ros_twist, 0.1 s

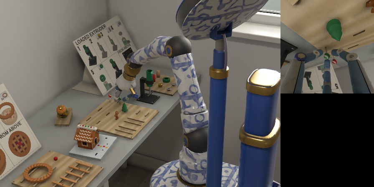R 554 -253 38, 44 -12 -89, 80 50 33, 27, tips 0 -22 147, 18 11 147, -18 10 147. Base. Camera -475 1357 1085, 44 -76 -48, -88 -48 -4

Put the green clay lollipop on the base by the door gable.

twist: {linear: {x: 0.000, y: 0.000, z: 0.000}, angular: {x: 0.00, y: 0.00, z: 0.00}}
gripper: {position: 0.016}
thumb: {thumb_x: 0.000, thumb_y: 0.014, thumb_z: 0.000}
index: {index_x: -0.010, index_y: -0.005, index_z: 0.000}
middle: {middle_x: 0.012, middle_y: -0.006, middle_z: 0.000}
cmd_vel: {linear: {x: 0.000, y: 0.000}, angular: {z: 0.00}}
